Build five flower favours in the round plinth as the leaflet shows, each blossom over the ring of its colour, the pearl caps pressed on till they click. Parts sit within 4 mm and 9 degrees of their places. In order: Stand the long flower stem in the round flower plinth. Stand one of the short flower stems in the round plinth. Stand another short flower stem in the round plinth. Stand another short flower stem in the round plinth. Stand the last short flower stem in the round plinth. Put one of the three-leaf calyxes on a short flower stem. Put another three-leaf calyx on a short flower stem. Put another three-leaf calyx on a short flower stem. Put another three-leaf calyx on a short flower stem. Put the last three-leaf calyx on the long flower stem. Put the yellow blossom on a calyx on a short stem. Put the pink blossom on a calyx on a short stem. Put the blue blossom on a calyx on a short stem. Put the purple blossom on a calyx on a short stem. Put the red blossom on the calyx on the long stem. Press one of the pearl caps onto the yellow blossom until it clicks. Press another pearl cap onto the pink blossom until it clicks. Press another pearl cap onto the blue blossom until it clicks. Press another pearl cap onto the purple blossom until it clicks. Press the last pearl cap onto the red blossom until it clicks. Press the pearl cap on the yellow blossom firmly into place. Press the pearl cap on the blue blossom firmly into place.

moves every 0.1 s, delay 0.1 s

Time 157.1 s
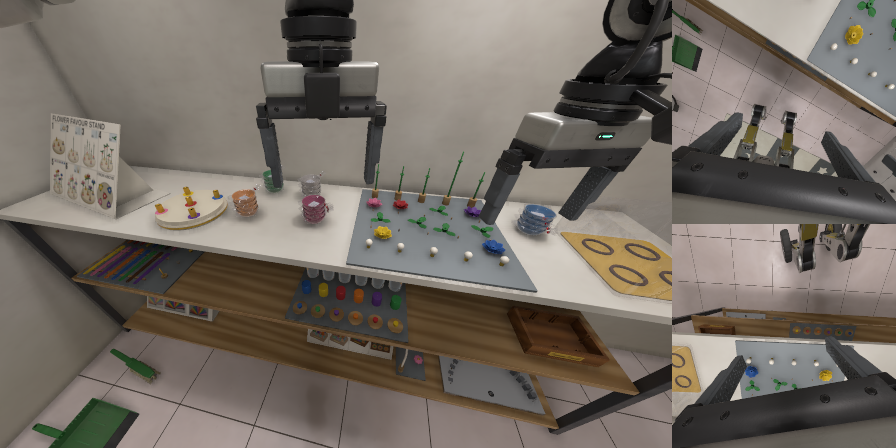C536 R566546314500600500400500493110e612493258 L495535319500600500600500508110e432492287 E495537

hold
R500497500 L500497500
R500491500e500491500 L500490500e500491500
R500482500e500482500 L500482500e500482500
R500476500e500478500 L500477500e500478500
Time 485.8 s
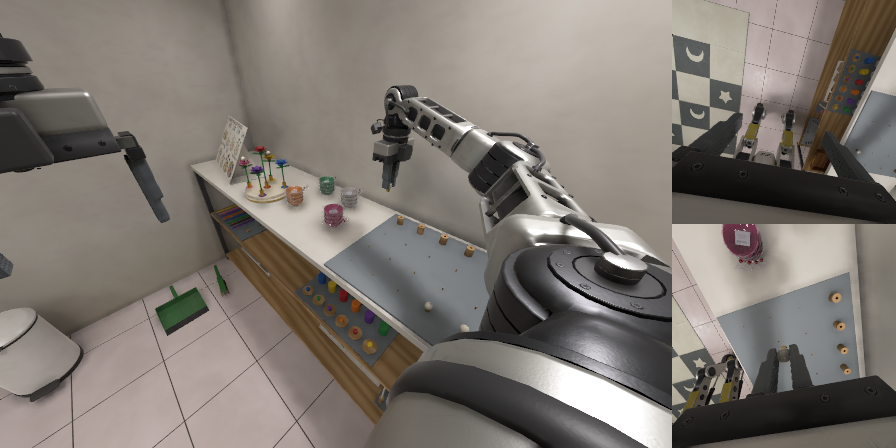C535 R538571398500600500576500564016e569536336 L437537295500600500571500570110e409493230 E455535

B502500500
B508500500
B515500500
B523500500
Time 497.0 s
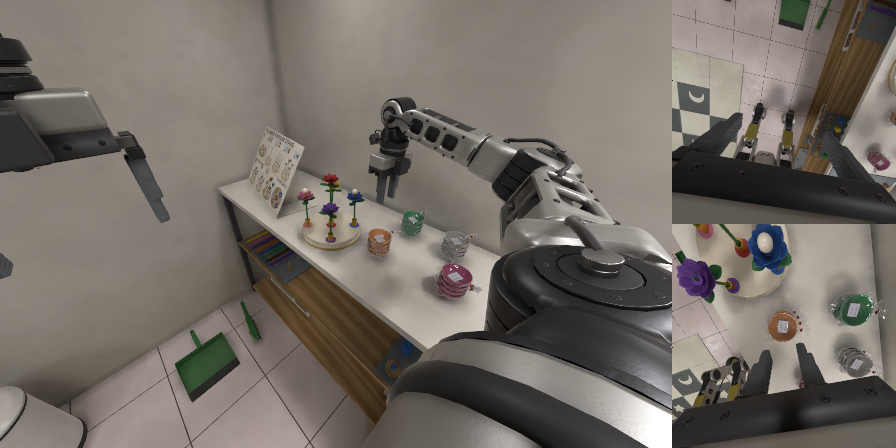C535 R534576389499600501579500561034e577537332 L437537295500600500571500570110e409493229 E455535

B440500501
B436500501
B433500501
B432500500
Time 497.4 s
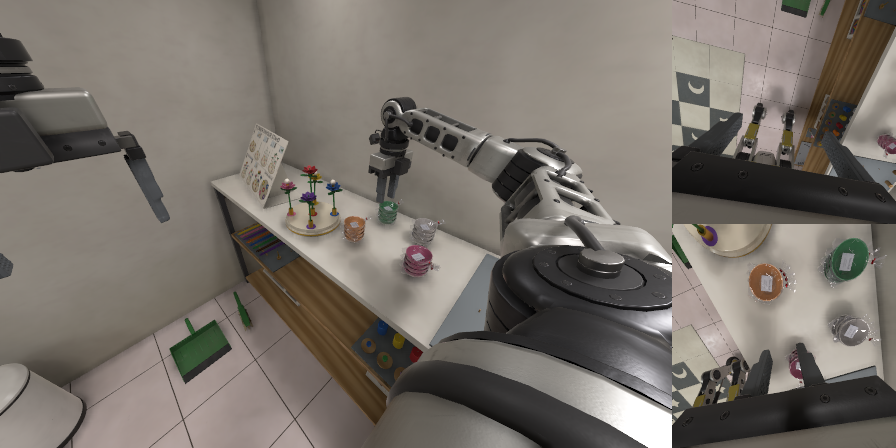C535 R534576389499600501579500561034e577537332 L437537295500600500571500570110e409493230 E455535

B430500500
B429500501
B429500501
R500500500 B429500501
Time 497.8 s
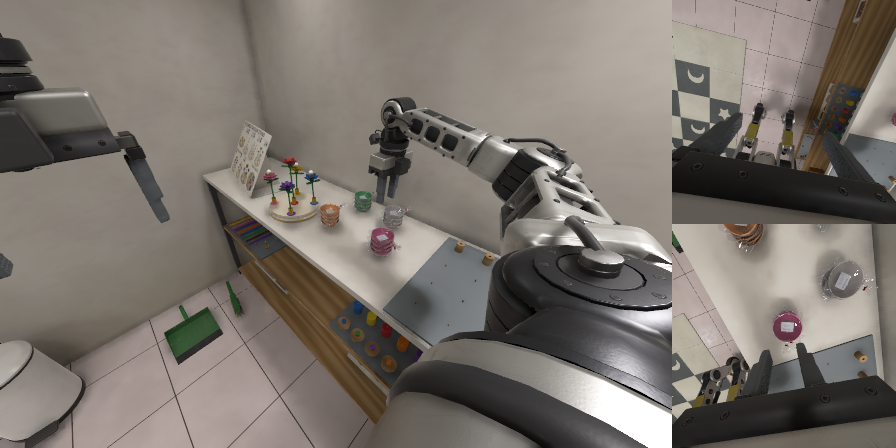C535 R534576389499600501579500561034e577537332 L437537295500600500571500570110e409493230 E455535

B430500501
B432500501
B434500500
B437500500
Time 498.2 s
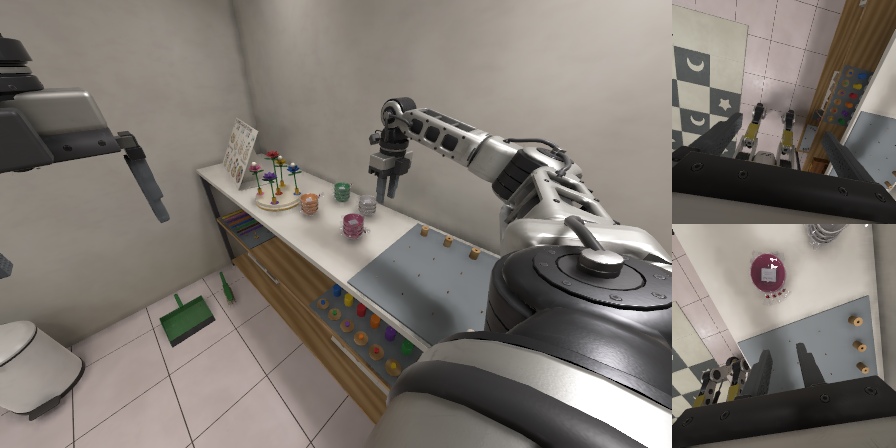C535 R534576389499600501579500561034e577537332 L437537295500600500571500570110e409493230 E455535

B441500501
B445500501
B450500501
B455500500
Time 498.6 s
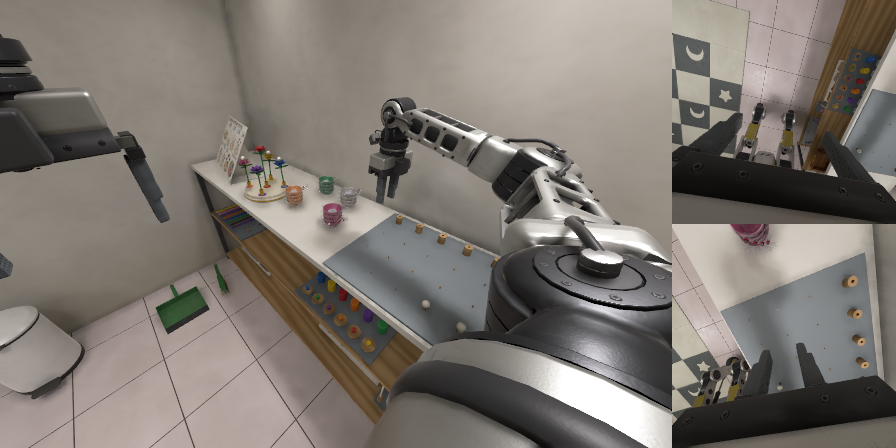C535 R534576389499600501579500561034e577537332 L437537295500600500571500570110e409493230 E455535

B460500500
B466500500
B472500501
B478500500
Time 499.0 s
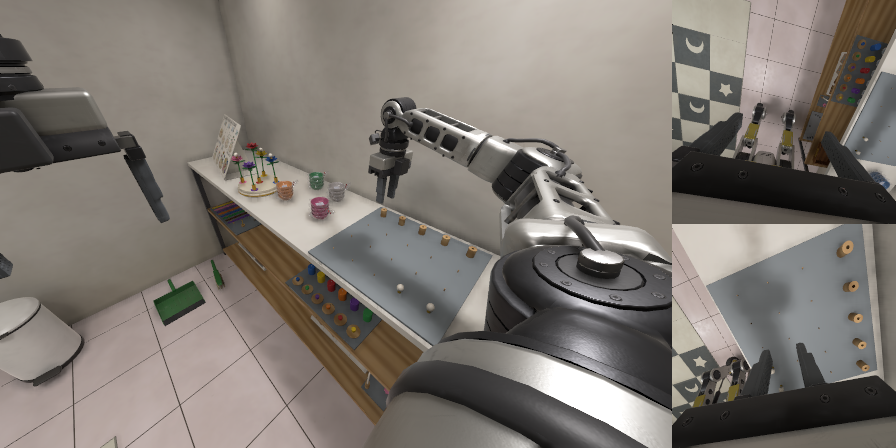C535 R534576389499600501579500561034e576537332 L437537295500600500571500570110e409493230 E455535

B485500500
B492500500
hold
hold
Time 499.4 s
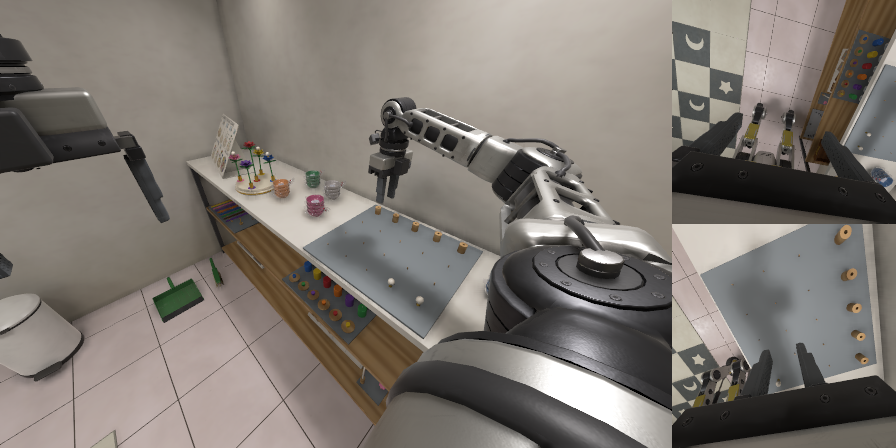C535 R534576389499600501579500561034e577537332 L437537295500600500571500570110e409493230 E455535

hold
hold
hold
R501505492500503500500
R502512482500506500500
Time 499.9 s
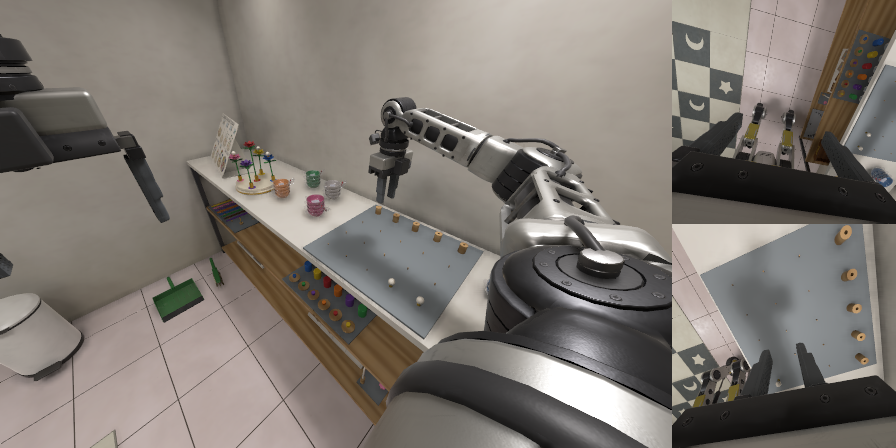C535 R534577389499600501580500560034e578537331 L437537295500600500571500570110e409493230 E455535

R504519472500510500500
R504523465499513500500
R504526461499514500500
R504527461500514500500
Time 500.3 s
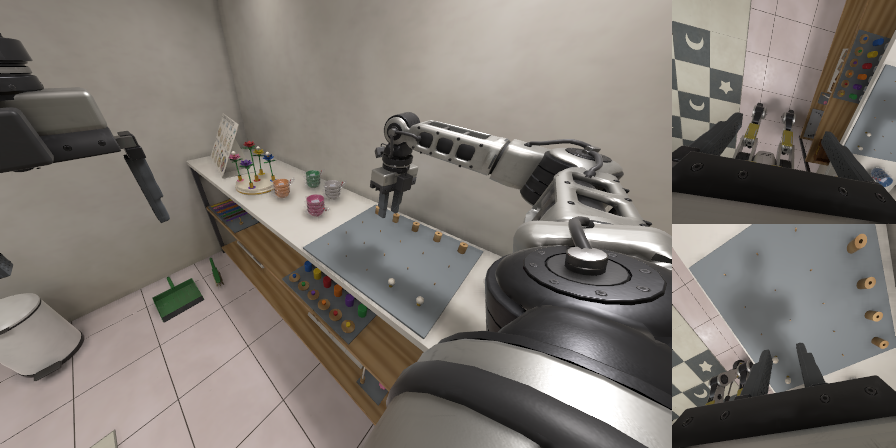C535 R536586375500600501589500546034e588533323 L437537295500600500571500570110e409493230 E455535

R505527463499514500500
R504527466499513500500
R503528469499511501500
R503527473499509501500
